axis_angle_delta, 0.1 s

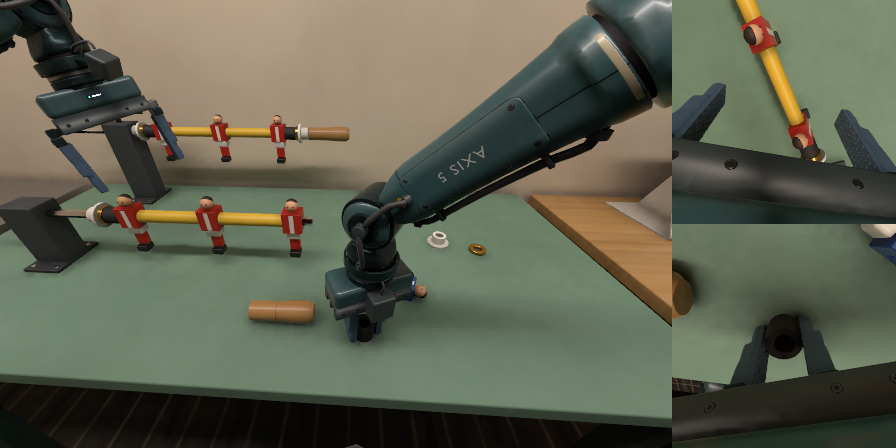R 369 -22 14, 0 0 -100, 40 -92 0, 31. L 500 350 219, 5 -21 -98, -80 58 -17, 110. Base. Head 4 33. Camera 118 6 372, 83 5 -55, 7 -100 0

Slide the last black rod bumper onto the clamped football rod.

right position: -0.1 0.1 1.2; rotation: 0.94 0.20 0.28 1.8; gripper: 1.9
left position: 0.0 0.0 0.0
base: 0.0 0.0 0.0
head: 0.0 -0.1
